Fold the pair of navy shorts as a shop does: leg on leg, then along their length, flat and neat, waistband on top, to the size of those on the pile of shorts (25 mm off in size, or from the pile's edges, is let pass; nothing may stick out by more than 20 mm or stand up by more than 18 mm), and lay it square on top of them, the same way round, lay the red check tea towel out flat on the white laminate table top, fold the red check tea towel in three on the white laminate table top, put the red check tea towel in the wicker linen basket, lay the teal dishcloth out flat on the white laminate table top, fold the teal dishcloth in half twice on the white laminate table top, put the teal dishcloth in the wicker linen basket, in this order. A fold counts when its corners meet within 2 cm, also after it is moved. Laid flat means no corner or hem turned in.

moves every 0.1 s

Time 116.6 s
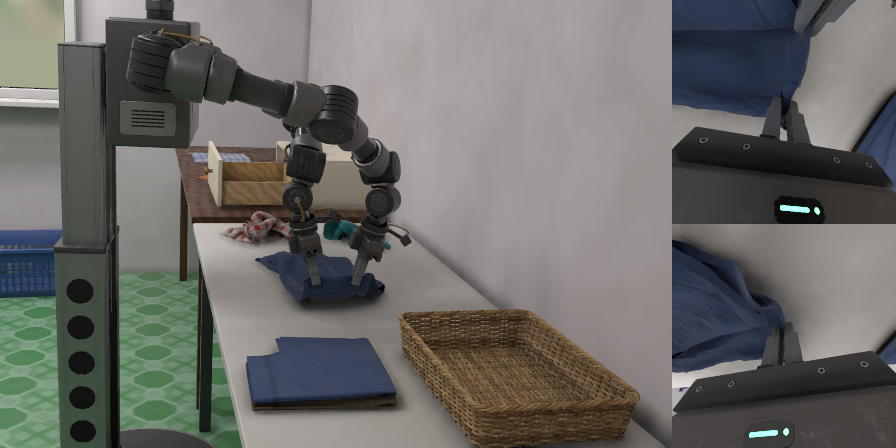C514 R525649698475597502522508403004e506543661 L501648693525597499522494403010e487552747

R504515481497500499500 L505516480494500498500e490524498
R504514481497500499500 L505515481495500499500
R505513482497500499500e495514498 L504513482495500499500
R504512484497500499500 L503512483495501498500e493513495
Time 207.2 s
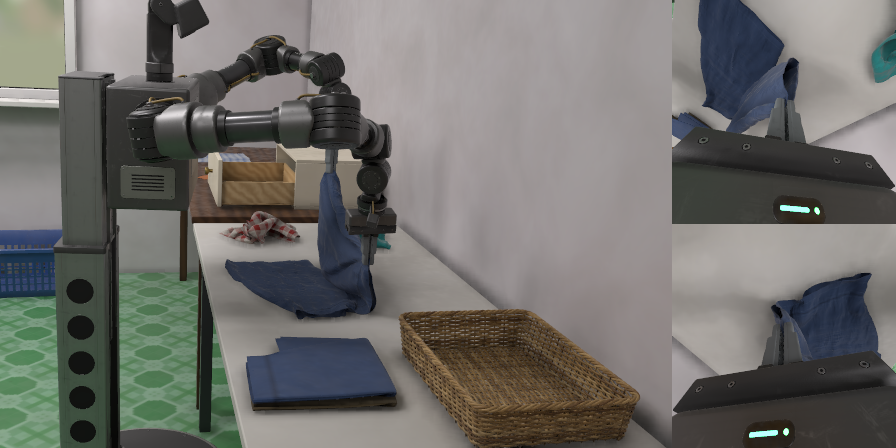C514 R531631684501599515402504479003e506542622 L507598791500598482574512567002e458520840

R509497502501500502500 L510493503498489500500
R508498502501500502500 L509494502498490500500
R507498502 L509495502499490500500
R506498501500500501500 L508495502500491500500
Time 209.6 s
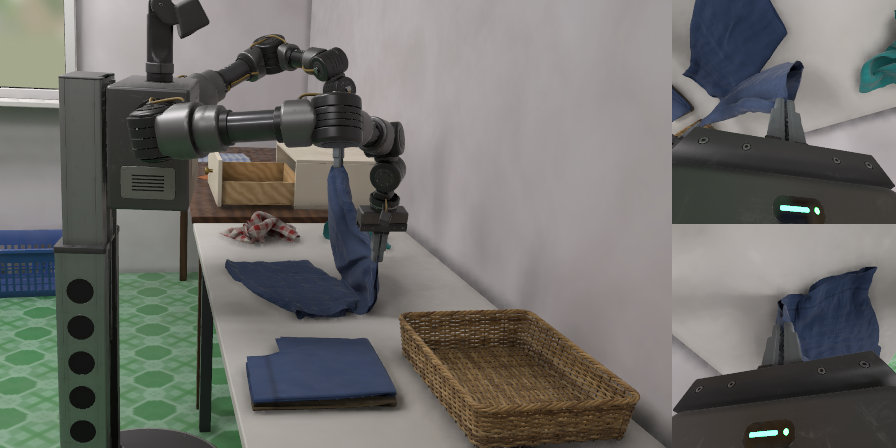C514 R536629686496599517402500479003e507542625 L512594792505598480555514582002e457519840

R495498498 L489499498
R495498498 L488500498501502500500
R494499498 L488499497
R494499499500500499500 L487499497501502500500
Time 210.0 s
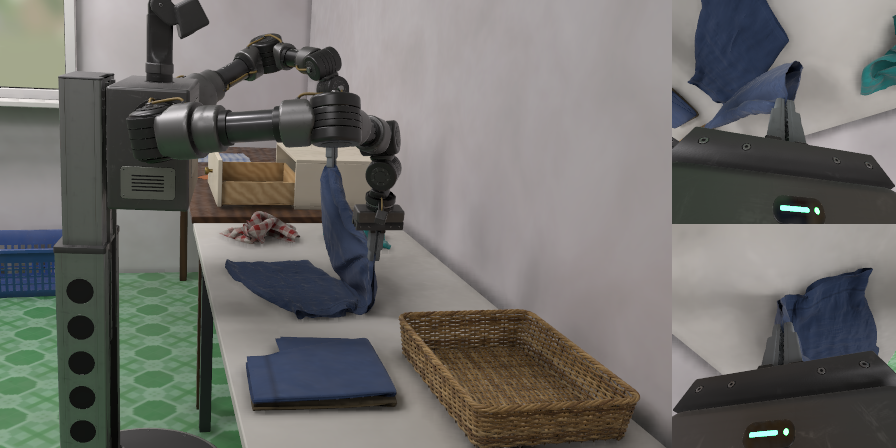C514 R534628685497599517402501479003e507541623 L507594791504598481557513581002e455519841

R494499499 L486499497501502500500
R494499498501500499500 L486499497501503500500
R493499498 L486500497501503500500e494495502
R493500498500500499500 L486500497501503500500e493493501
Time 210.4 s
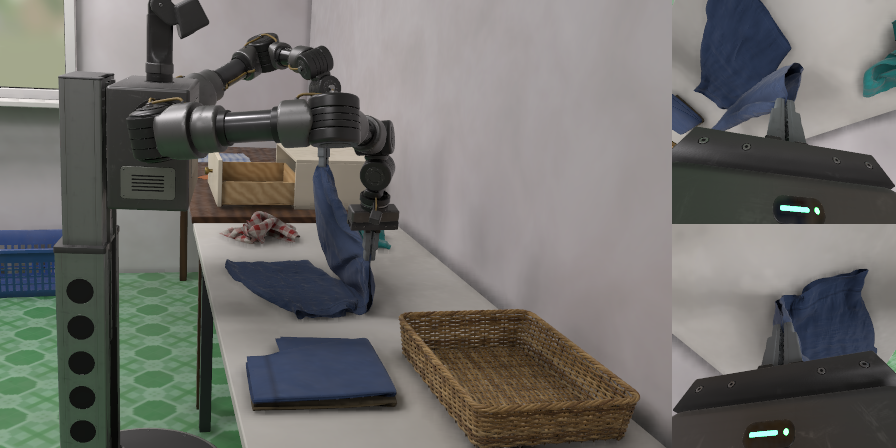C514 R532628685499598517402503479003e506541620 L502594790504598482560512579002e452518843

R493501498 L486501497501503501500e493492501
R493502498499500498500 L485503497501503501500e495495501
R492504499499500498500 L486506497501503501500e497499502
R492506499499500498500 L486508497500503501500e497503504
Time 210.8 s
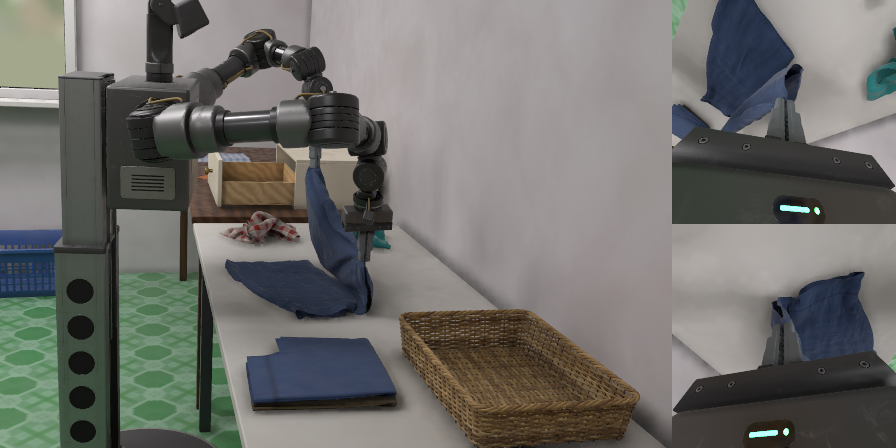C514 R528629684501599516402505479003e506541619 L495595788503599484563511576002e450516843

R493506498499500498500 L486510497500503501500
R493507498499500498500 L487511497501503501500
R493507499499500498500 L488511498501503500500
R493506499 L488510498500503501500
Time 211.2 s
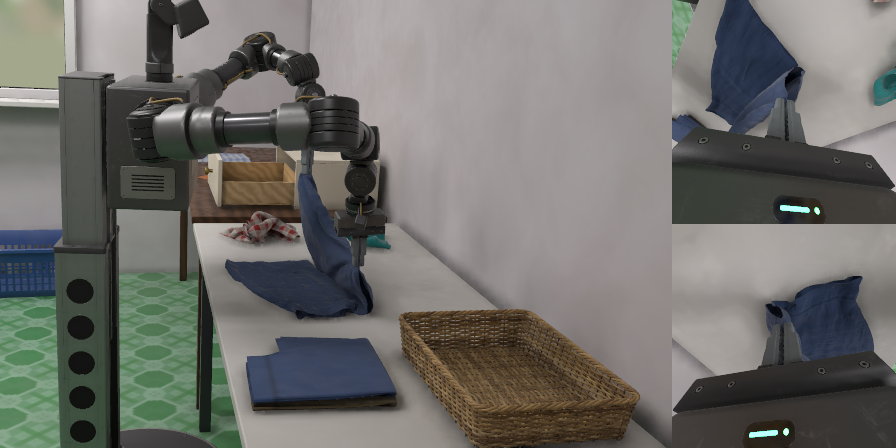C514 R525632683504599515403508479003e506543618 L489600787501599485567511574002e450519845

R493505499500500498500e500501500 L488510498500504501500
R494506499500500498500e500501500 L489510497500504501500
R494506498499501498500e500501500 L490510497500503501500
R494506498499501498500 L490510498500503501500
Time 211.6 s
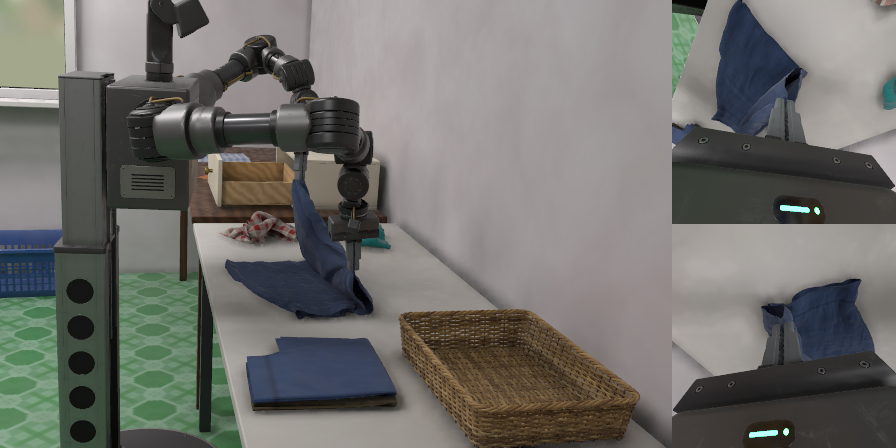C514 R523635683507599515403510479003e506544618 L485604786499599484570512570002e450521846

R494505499499500498500 L490510498500503501500
R495504499 L491510499500503501500
R495505499500500499500 L492510499500503501500
R496505499500500498500 L493509499500503501500
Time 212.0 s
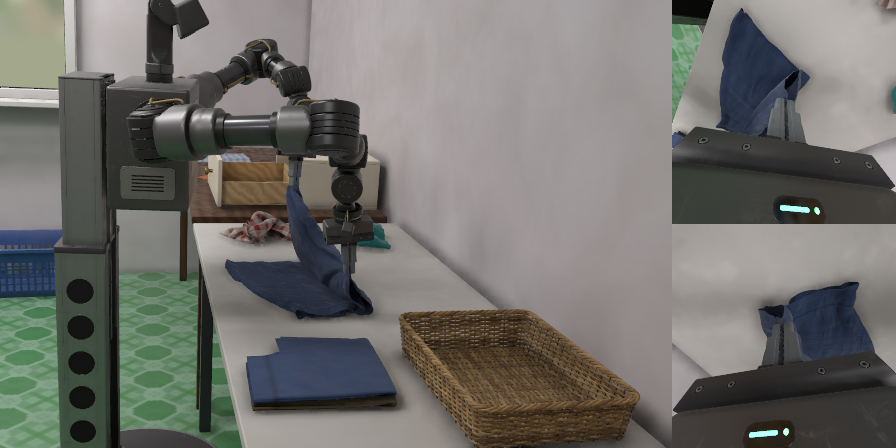C514 R521637683509599513403512479003e506545618 L481608786497599484573513567002e451524846

R496504499 L494508498
R496503499500500499500 L495507498501502500500
R497503499499500499500 L495507499501502500500
R498503500 L496506500500502501500
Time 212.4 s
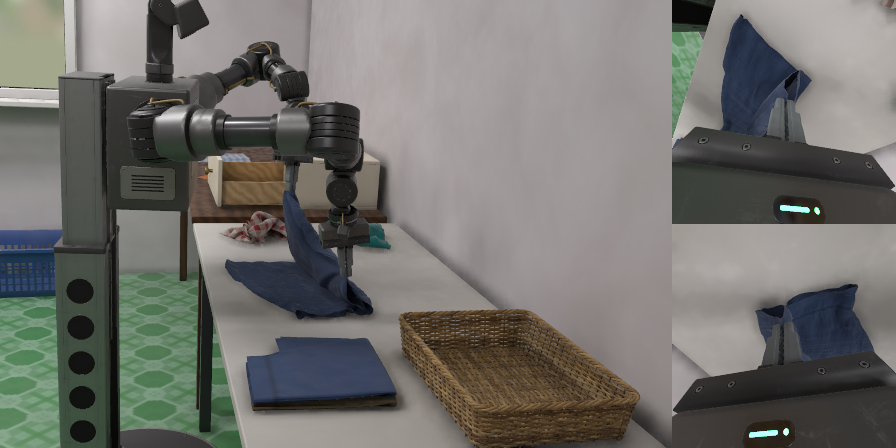C514 R519639682511599513403514479003e506546618 L479612785496599485575513565002e452525846

R499502500500500499500 L498503500
hold
hold
hold
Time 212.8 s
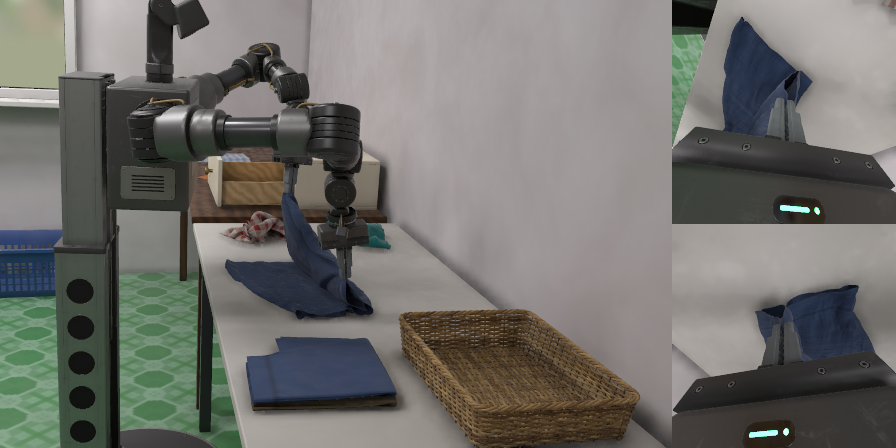C514 R519639682512598513403515479003e506547618 L478613785495599485575514564002e452526846

hold
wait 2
L499500500
Re501498501 Le501502501
Re501497502 L500501500e503500501
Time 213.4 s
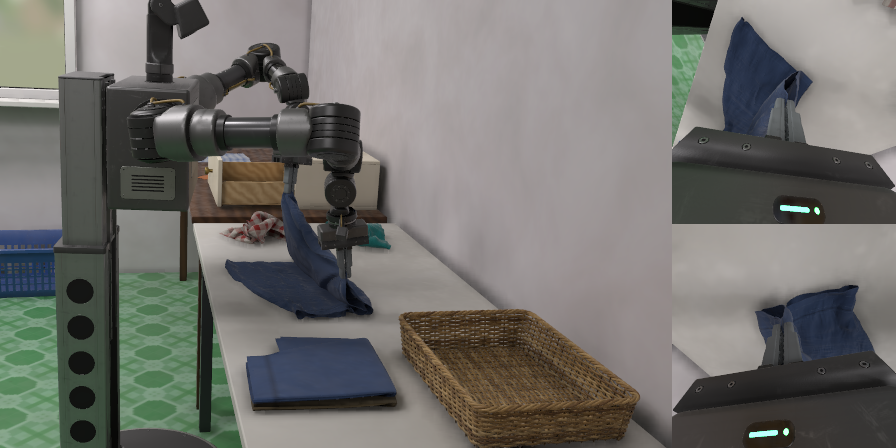C514 R519639682512598513403515479003e506546618 L478613785495599485575514564002e452526847

R500501500e501497502 Le504497500
Re501498502 Le505495500
Re501497502 Le505494500
Re501496502 Le506494500
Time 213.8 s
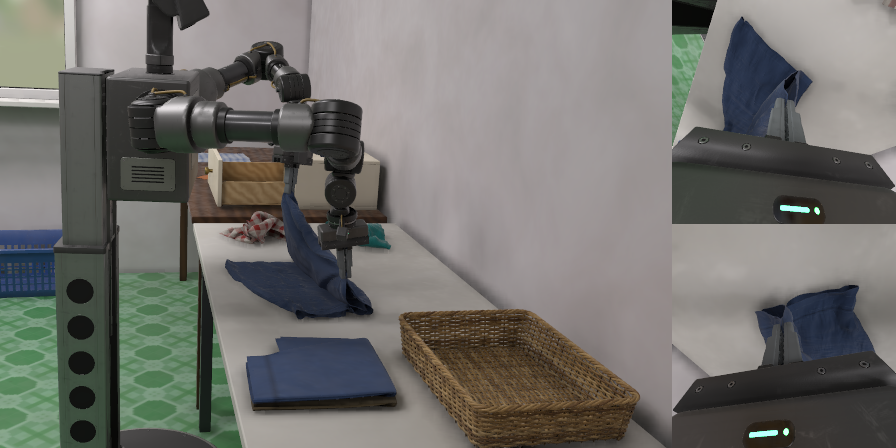C514 R519639682512598513403514479003e507545619 L478613785495599485575514564002e454524847

R499500500e501496502 L499500500e506494500
Re501495502 Le506493500
Re501495502 Le506493500
Re500494502 Le506492499
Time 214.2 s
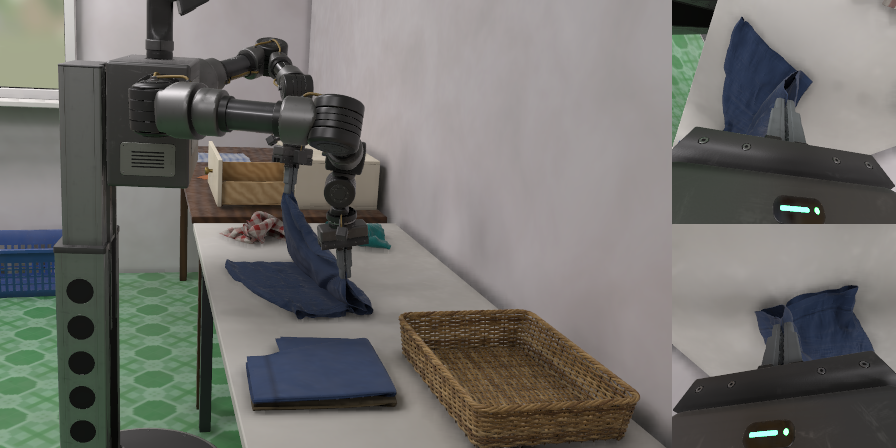C514 R519639682512598513403514479003e507543620 L478613785495599485575514564002e457522846

Re500495502 Le505493499
Re500496502 L500499500e504495500
Re500496501 Le503496500
R500498500
